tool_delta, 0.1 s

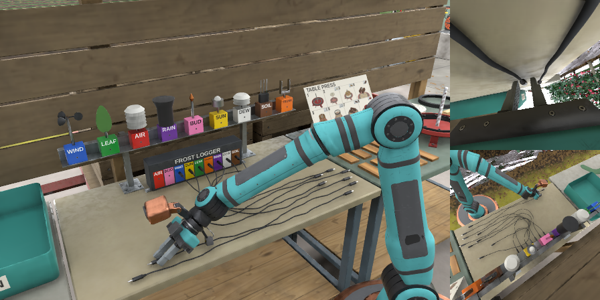R -221 753 818, -72 58 -39, 48 0 -88, 23. Camera 768, -2 44 90, 100 4 0

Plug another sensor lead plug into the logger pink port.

R501499500500500500482
